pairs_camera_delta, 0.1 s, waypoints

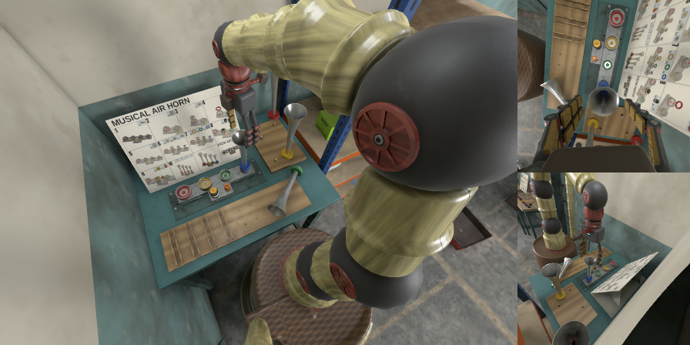R -54 -128 688, 0 51 86, -64 -67 39, 87. Camera 771, 0 -51 -86

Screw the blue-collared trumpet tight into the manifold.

position x=+0 y=+7 z=+12
